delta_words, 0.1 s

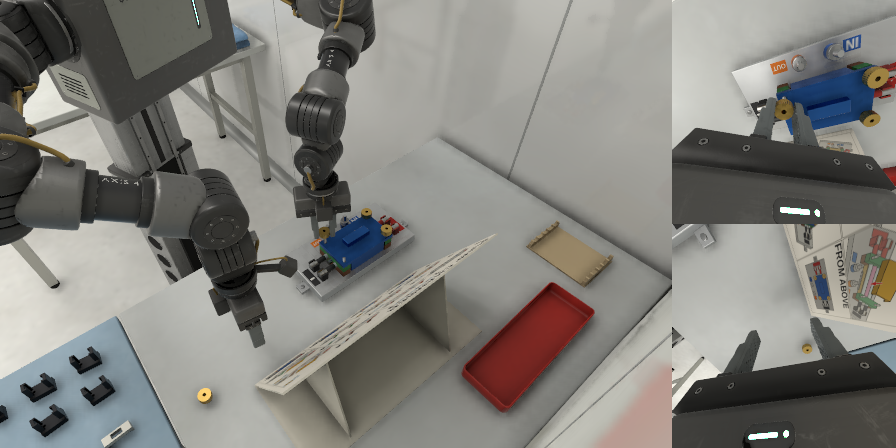R -169 675 393, 0 100 0, 47 0 -88, 71. L -42 698 628, 0 100 0, 99 0 14, 24. Base. Camera 797, -2 73 68, 100 2 0

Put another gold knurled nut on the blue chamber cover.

R right 0 L down 7 close 23 B500500500
